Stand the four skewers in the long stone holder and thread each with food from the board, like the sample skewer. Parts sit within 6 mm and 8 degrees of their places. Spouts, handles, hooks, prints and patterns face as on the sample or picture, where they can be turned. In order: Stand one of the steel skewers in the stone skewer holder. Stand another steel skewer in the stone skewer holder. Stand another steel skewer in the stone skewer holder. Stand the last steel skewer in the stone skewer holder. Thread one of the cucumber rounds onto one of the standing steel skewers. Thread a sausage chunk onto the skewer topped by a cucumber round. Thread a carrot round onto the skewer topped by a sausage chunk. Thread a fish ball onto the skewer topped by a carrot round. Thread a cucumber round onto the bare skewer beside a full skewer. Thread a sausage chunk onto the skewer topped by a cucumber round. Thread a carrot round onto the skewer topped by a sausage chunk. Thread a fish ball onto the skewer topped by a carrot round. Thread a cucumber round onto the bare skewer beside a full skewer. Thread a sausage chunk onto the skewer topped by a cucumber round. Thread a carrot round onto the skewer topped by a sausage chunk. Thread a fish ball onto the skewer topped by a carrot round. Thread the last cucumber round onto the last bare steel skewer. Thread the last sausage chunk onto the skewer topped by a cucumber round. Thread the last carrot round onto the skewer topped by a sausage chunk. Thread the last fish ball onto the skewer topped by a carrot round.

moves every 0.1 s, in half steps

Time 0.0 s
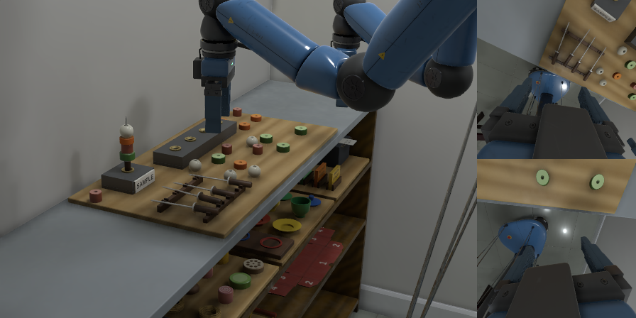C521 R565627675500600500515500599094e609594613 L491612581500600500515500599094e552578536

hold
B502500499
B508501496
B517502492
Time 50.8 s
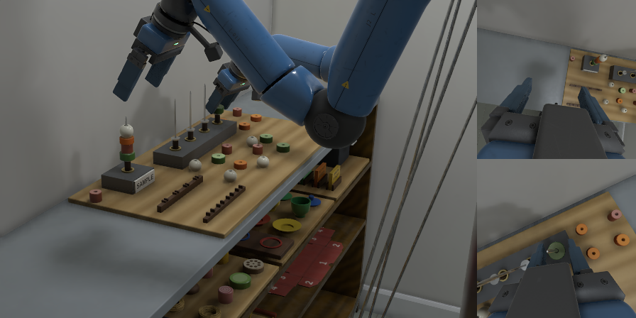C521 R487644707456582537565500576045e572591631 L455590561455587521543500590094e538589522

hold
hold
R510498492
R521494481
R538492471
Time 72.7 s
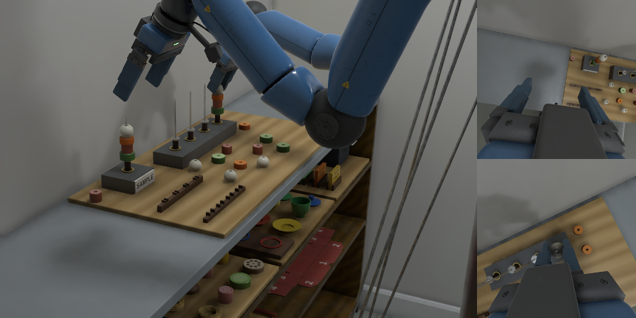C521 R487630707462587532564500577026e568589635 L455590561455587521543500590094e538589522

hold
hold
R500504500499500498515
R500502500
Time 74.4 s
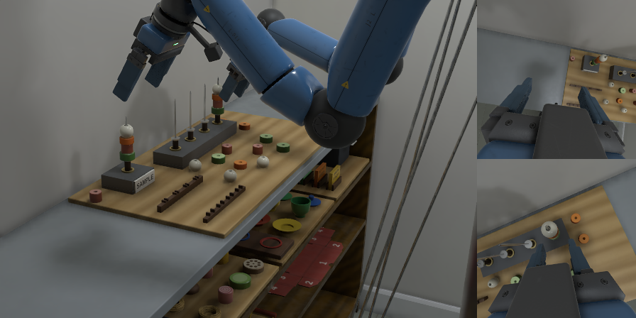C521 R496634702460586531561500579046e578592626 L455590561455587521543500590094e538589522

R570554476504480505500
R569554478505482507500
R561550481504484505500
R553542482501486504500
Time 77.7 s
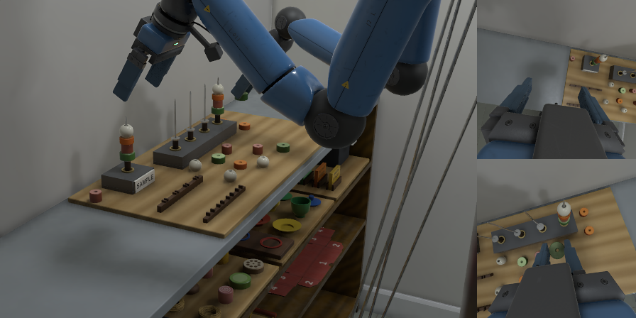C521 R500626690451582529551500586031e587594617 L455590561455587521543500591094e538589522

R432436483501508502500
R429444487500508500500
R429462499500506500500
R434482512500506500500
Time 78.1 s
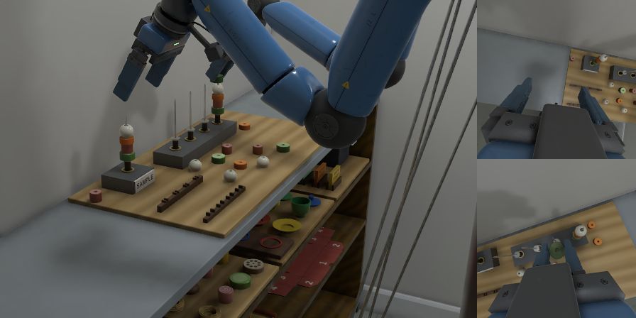C521 R485616688452582532556500583031e576593624 L455590561455587521543500591094e538589522

R451496517
R471502513501502502500
R489500506
hold
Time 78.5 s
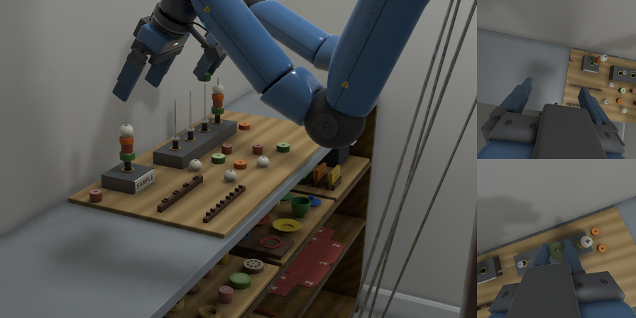C521 R479616690453581533558500582031e570591628 L455590561455587521543500590094e538589522

R502498499
hold
R500502500
R500510500
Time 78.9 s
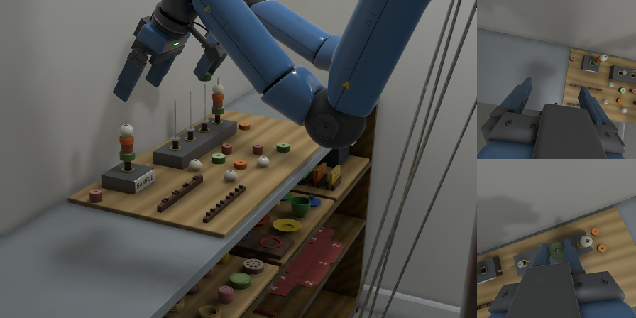C521 R479616690452581534557500582031e570591628 L455590561455587521543500590094e538589522

R500516500
R502520499
R502524499
R500536500
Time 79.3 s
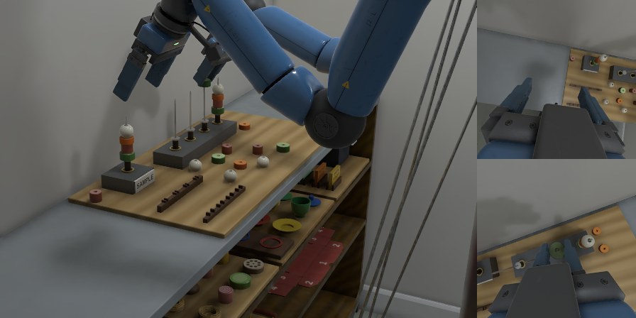C521 R479621690452581534557500582031e571591627 L455590561455587521543500590094e538589522

R502556499
R500568500
R500576500
R502574499
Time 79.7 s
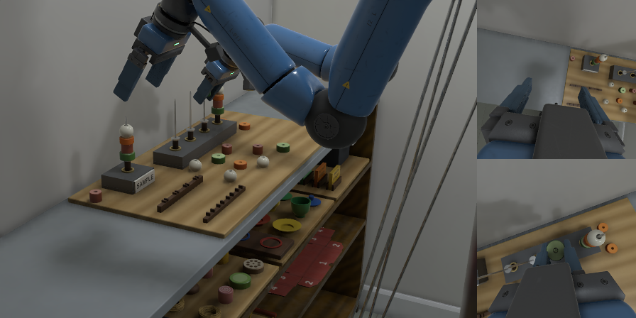C521 R479634690452581534557500582029e573592626 L455590561455587521543500590094e538589522

R502568499
R502554499
R502538499
R502524499
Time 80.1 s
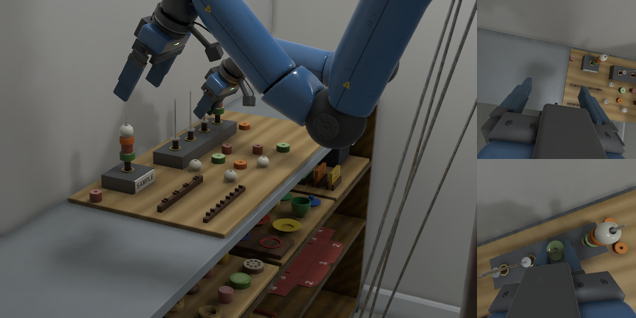C521 R479642690452581534557500582029e573592626 L455590561455587521543500590094e538589522

hold
hold
hold
R502506499497500499516
R502504499
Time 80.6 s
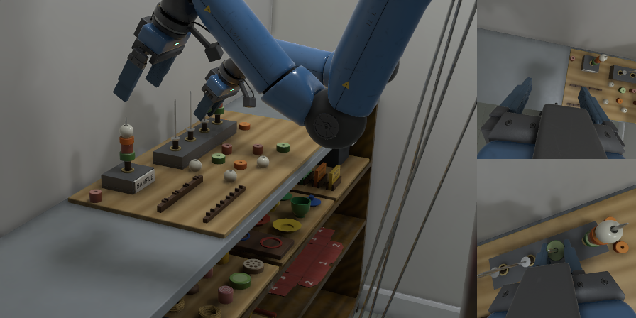C521 R479643690452581533557500582029e573592626 L455590561455587521543500590094e538589522

R500502500
R500502500499500498500
hold
hold
hold
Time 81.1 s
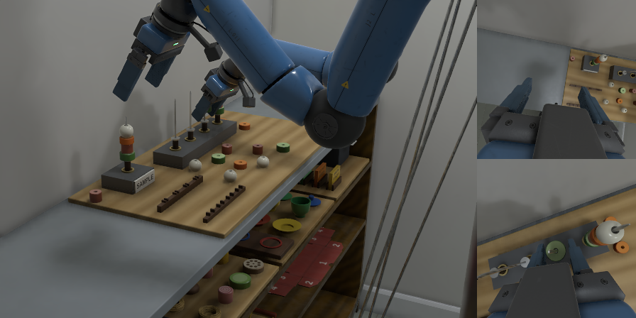C521 R479643690452582533557500582045e573592626 L455590561455587521543500590094e538589522

hold
R500488500
R500476500500500500481
R500472500
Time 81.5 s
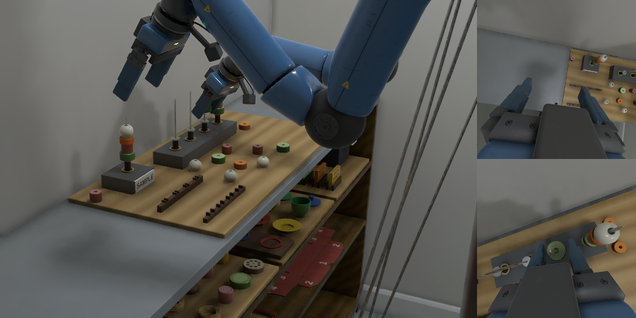C521 R479640690452581533557500582045e573592626 L455590561455587521543500590094e538589522

R500474500
R500482500
hold
hold
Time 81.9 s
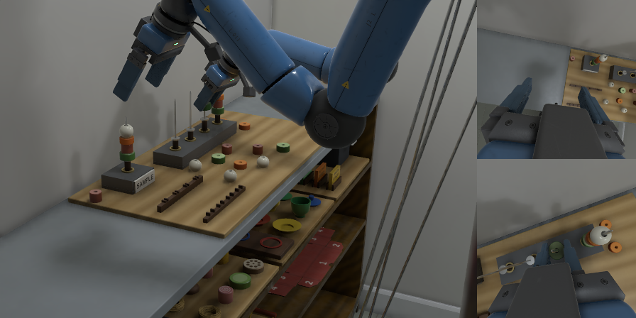C521 R479637690453582533557500582029e573592626 L455590561455587521543500590094e538589522

hold
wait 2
R500506500
R500516500
R500524500
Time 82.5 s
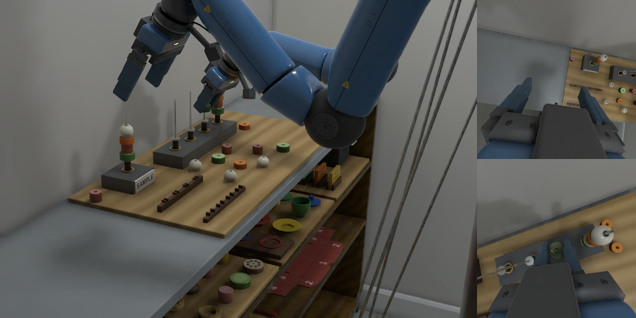C521 R479638690452581533557500582029e573592626 L455590561455587521543500590094e538589522

R502528499
R504532499
R502528499
hold
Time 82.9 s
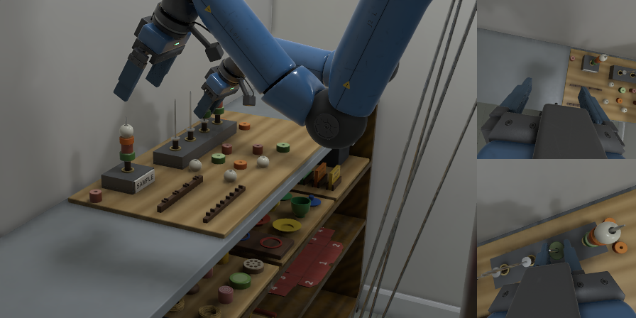C521 R479642690452581534557500582029e573592626 L455590561455587521543500590094e538589522

R502512499
R502510499
hold
R502508499499500498517
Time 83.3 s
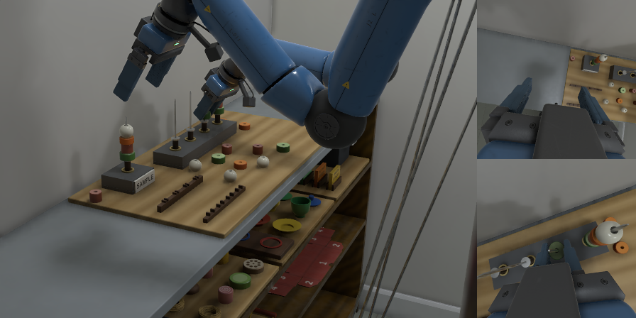C521 R479643690452581534557500582029e573592626 L455590561455587521543500590094e538589522

R502506499
R502502499
hold
hold
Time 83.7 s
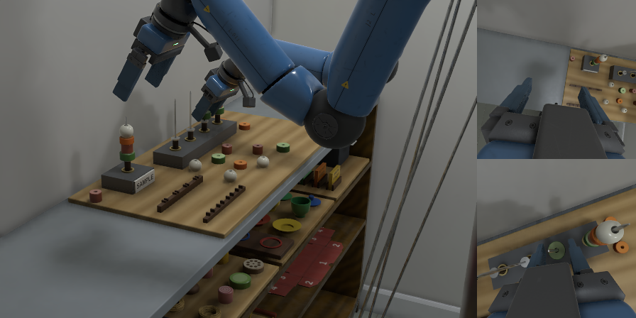C521 R479643690453581533557500582046e573592626 L455590561455587521543500590094e538589522

hold
hold
hold
hold
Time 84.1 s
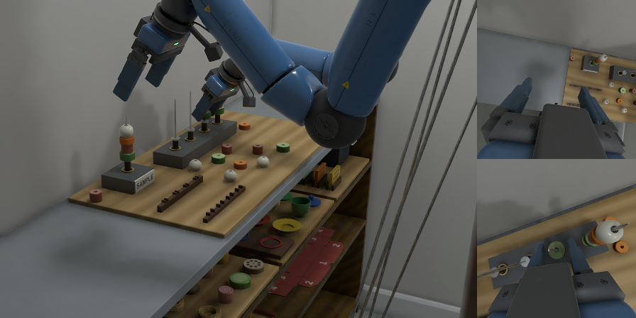C521 R479643690453581533557500582046e573592626 L455590561455587521543500590094e538589522

R507498495
R517496487
R533494475
R546494463500500500489
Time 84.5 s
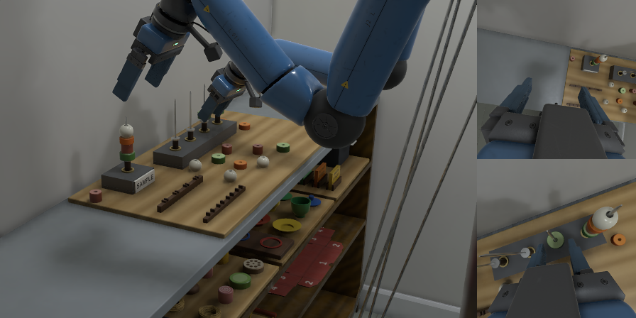C521 R485642686453582533557500582046e577593623 L455590561455587521543500590094e538589522

R545502455
R536514450
R529530453
R522542462499500498500
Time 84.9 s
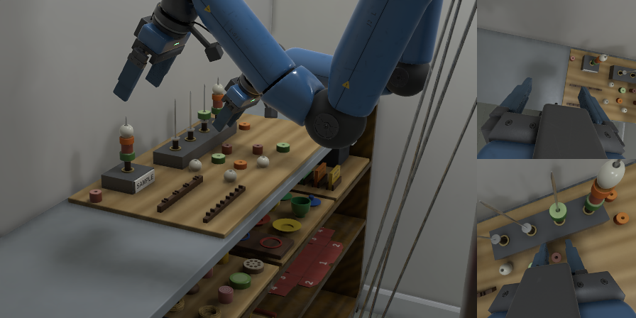C521 R493647676453582533558500582035e588594616 L455590561455587521543500590094e538589522

R515538473
R509522484
R503510492498500501500
hold
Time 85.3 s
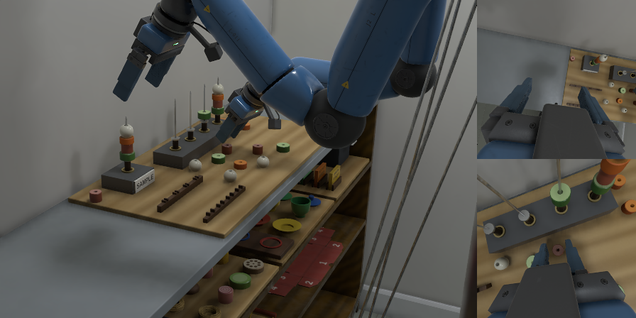C521 R494651673453582533558500582035e590594614 L455590561455587521543500590094e538589522

hold
R500506500
R500516500
R501524502
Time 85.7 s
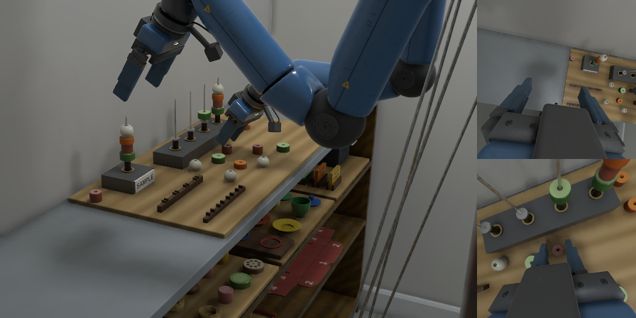C521 R494654673453582533558500582035e590594614 L455590561455587521543500590094e538589522

R501526502500500500485
R502524499
R502518499
hold
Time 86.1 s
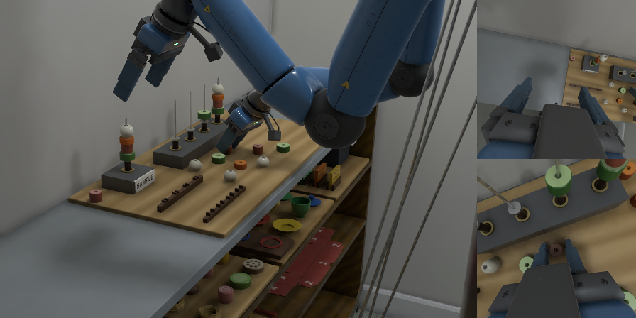C521 R494658673453582533558500582028e589594614 L455590561455587521543500590094e538589522

R500502500
hold
hold
hold
hold
